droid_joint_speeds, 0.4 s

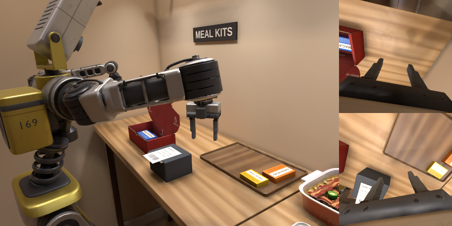R joints 111 59 -113 107 -81 82 17, 426 -277 984, 0 0 -100, 48 -88 0, 67. L joints 87 69 -80 108 87 -88 26, 445 323 1002, 17 -4 -98, 22 98 0, 66. Torso joints 422. Base. Camera -172 -828 1311, 60 75 -28, 76 -64 -7

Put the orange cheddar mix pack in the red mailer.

[-0.08, 0.12, -0.10, -0.68, 0.01, -0.04, -0.10, 0.37, -0.01, 0.00, 0.00, 0.00, 0.00, 0.01, 0.00, 0.40, 0.003, 0.000, 0.000, 0.000]
